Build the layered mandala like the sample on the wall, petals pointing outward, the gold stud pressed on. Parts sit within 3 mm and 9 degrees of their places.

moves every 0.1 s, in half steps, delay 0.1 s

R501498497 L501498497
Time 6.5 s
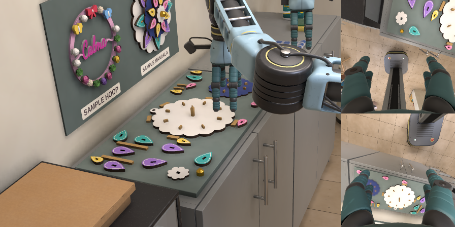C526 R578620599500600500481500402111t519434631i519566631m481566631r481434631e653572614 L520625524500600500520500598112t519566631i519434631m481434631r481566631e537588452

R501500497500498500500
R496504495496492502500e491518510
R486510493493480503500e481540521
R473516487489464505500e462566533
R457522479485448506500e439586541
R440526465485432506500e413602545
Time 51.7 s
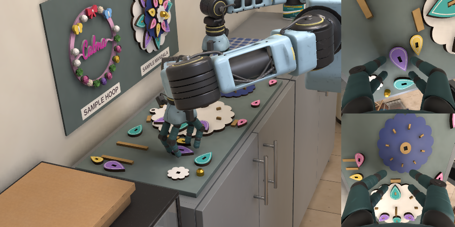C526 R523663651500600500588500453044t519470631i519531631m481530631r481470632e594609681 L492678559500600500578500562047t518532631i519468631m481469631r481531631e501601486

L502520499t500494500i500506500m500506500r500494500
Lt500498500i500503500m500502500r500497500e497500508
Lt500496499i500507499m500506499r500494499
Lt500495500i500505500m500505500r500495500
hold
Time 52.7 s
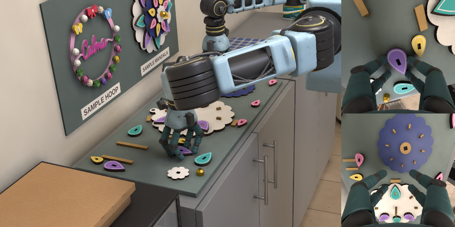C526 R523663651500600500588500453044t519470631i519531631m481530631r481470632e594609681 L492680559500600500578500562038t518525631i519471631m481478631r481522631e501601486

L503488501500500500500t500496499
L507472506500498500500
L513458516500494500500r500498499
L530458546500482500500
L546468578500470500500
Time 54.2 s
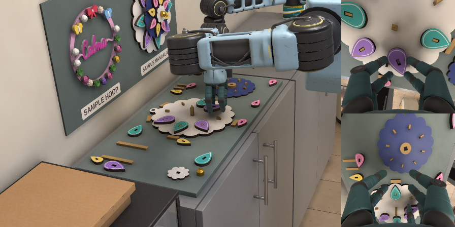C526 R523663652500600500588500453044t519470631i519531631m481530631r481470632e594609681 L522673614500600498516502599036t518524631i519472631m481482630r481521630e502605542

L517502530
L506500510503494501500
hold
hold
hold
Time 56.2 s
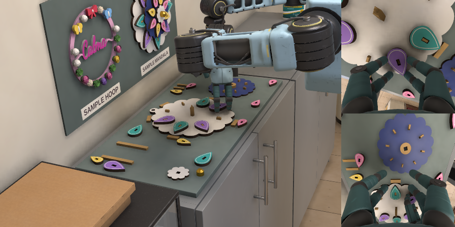C526 R523663652500600500588500453044t519470631i519531631m481530631r481470632e594609681 L524677619499600500503500600036t518524631i519472631m481482630r481521630e505607546

Lt500499500i500502500r500499500
Lt500501500i500499500m500499500r500501500
Lt500503500i500497500m500496500r500503500
Lt500505500i500495500m500494500r500506500
Li500495500r500505500
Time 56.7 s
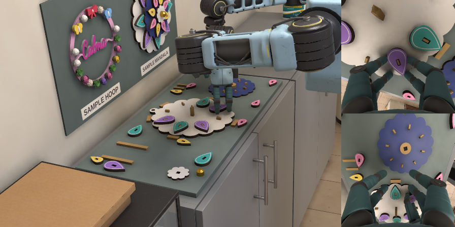C526 R523663652500600500588500453044t519470631i519531631m481530631r481470632e594609681 L524678619498600500503500600041t518527631i519470631m481479630r481523630e505607546

Lr500504500
Lt500501500i500496500m500497500r500503500
L501498497i500496500r500501500
L501490497
L501478497m500498501
L495456493500504500500i500502500m500495501r500503500
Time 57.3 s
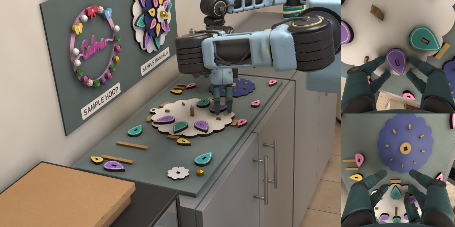C526 R523663652500600500588500453044t519470631i519531631m481530631r481470632e594609681 L524677619499600500503500600048t518530631i519465631m481475630r481527630e505607546

L482436488500514500500t500501500i500504500m500494501r500504501
L449438472500540500500
L413452454499568498500t500502500
L378472436499594498500r500502500
L352486428499610498500
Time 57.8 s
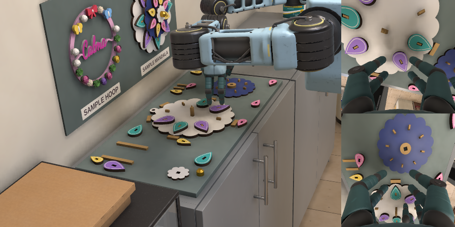C526 R523663652500600500588500453044t519470631i519531631m481530631r481470632e594609681 L515667615499600501527500596047t518531631i519468631m481470631r481530631e500601538

L338494425500620500500r500501500
L331498423500626500500
L329502424500628500500
L329508429498628501500
L336526435499622503500
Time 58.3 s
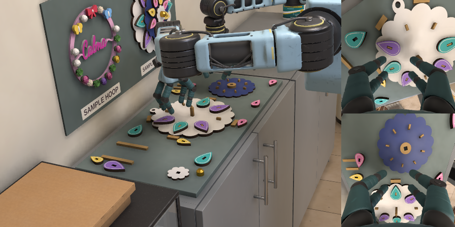C526 R523663651500600500588500453044t519470631i519531631m481530631r481470632e594609681 L485666601501600501586499552047t518531631i519468631m481469631r481531631e497600526

L350544444499610503500
L386548457501582502500
L427540472501556502500
L463526485
hold
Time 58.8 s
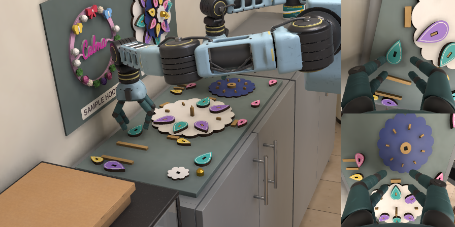C526 R523663651500600500588500453044t519470631i519531631m481530631r481470632e594609681 L457674590502600500599498483047t518531631i519468631m481469631r481531631e497605527

hold
L502500499499502503500
hold
hold
L504504498
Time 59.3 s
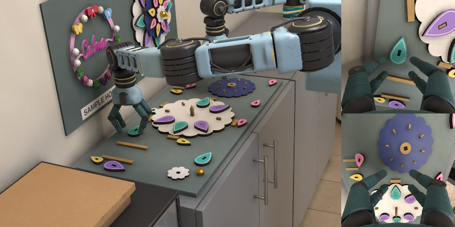C526 R523663651500600500588500453044t519470631i519531631m481530631r481470632e594609681 L455675590500600500598500479047t518531631i519468631m481469631r481531631e497605527

L504510498
L504518498501500502500
L502526499
L502524499
L502520499t500495500i500506500m500506500r500494500
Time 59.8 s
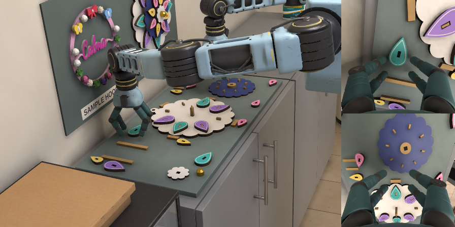C526 R523663651500600500588500453044t519470631i519531631m481530631r481470632e594609681 L455678590500600500598500479047t518531631i519468631m481469631r481531631e498607528

Lt500499500i500502500m500502500r500498500
Lt500496499i500506499m500506499r500494499
Lt500496500i500504500m500505500r500495500
L501502497
Lt500501501i500499501m500504501
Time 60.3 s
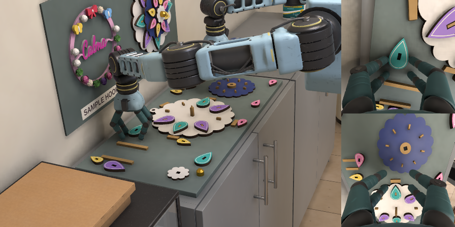C526 R523663651500600500588500453044t519470631i519531631m481530631r481470632e594609681 L456680590500600500598500479038t518527630i519473631m481475631r481528631e498607528

Lm500503500r500495500
hold
Lm500502500
Lt500497499i500505499m500504499
Lt500495499i500507499m500505499r500493499
L501496497m500505499
L501488497
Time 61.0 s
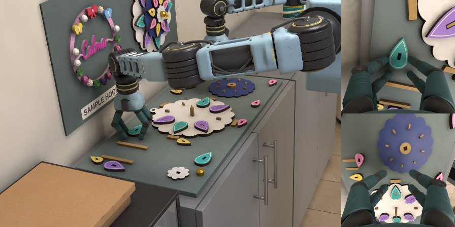C526 R523663651500600500588500453044t519470631i519531631m481530631r481470632e594609681 L456680590500600500598500479037t518527631i519474631m481481630r481528631e498607528

L505472502500496500500i500506499r500495499
L514456507500484500500
L536456524500458500500
L557466543501428502500
L579482564500400500500
